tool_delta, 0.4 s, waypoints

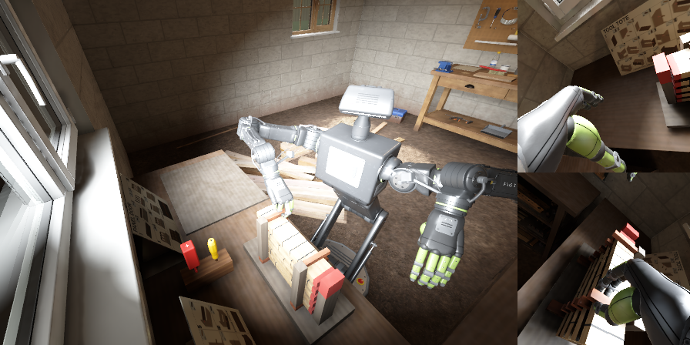R 68 624 617, 0 100 0, 49 0 -87, 11, tips 15 34 124, 24 60 125, 6 61 125, -10 43 56, -22 42 51. L 382 535 349, 0 100 0, 55 0 84, 96, tips 15 12 123, 21 -106 124, 4 -106 125, -13 -107 122, -28 -104 102. Base. Camera 896, -2 59 81, 100 3 0

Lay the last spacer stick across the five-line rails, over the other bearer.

R500500504500500500489t499500500i500500501m500499500r500500500l500500500 L500500500 B500500500
